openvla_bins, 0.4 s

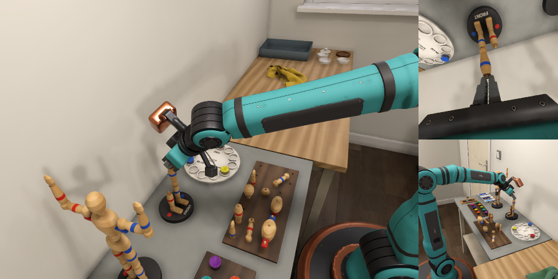R -111 65 707, -51 43 75, -48 58 -66, 5. Camera 679, -7 -77 -63

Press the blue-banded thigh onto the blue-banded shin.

128 132 132 128 128 128 0
